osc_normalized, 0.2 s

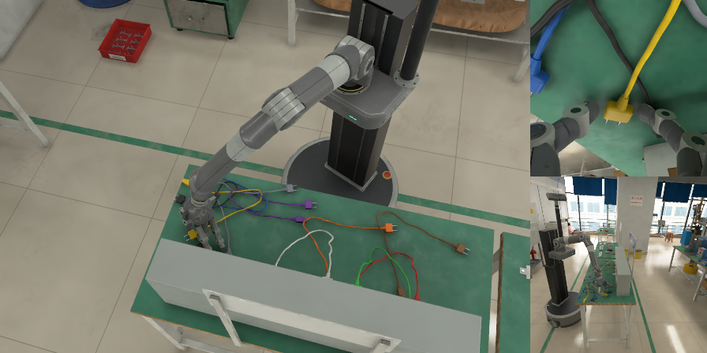R 766 -167 805, 34 -3 -94, 11 99 0, 45, tips 0 -36 176, 30 122 159, 0 33 178, -30 125 157. Base. Camera 1091 554 2471, -35 -35 -87, -64 77 -5

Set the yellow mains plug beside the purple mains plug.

[0.000, 0.000, 0.000, 0.000, 0.000, 0.000, 0.53, 0.000, 0.007, 0.002, 0.000, 0.000, 0.000, 0.000, -0.022, 0.001, 0.000, 0.000, 0.000, 0.000, 0.000, 0.000]
